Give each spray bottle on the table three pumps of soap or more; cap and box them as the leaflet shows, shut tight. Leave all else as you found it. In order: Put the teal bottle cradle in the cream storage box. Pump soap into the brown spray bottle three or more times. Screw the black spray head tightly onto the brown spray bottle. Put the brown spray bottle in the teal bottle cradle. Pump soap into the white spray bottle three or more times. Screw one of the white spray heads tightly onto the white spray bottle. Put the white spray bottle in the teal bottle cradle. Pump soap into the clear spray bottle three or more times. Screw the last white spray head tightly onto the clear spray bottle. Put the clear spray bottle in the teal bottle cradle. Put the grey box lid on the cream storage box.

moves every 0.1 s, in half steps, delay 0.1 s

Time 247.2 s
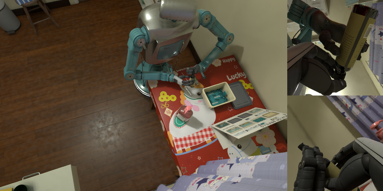C567 R599801409599487510504459409030t515524625i521568626m504569625e482808425 L599788416486419444598481503016t516470624i521436626m504441625e669783492

hold
hold
hold
hold
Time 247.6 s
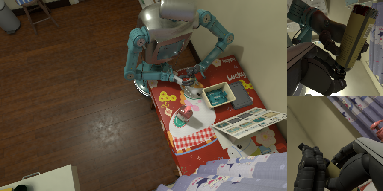C567 R599801409599487510504459409030t515524625i521568626m504569625e482808425 L599788416486419444598481503016t516470624i521436626m504441625e669783492

hold
hold
hold
hold
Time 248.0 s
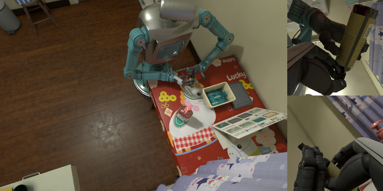C567 R599801409599487510504459409030t515524625i521568626m504569625e482808425 L599788416486419444598481503016t516470624i521436626m504441625e669783492

hold
hold
Rt501521494
hold
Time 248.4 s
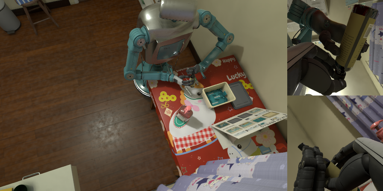C567 R599801409599487510504459409030t515524625i521568626m504569625e482808425 L599788416486419444598481503016t516470624i521436626m504441625e669783492

L502504498
L501510496
R500498498497490503500 L503510495503510495500
R501498496495478507500 L503504497504524491500
